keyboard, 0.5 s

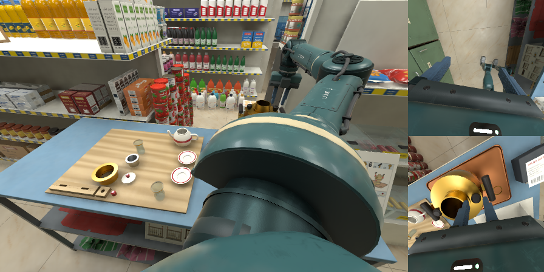R 333 305 645, 0 100 1, 94 0 -34, 31. L -545 250 -223, 0 100 0, 45 0 89, 110. Base. Head -63 38. Camera 1383, 0 62 79, 100 0 0

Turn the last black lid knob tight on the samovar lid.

R> a1 q55 l1
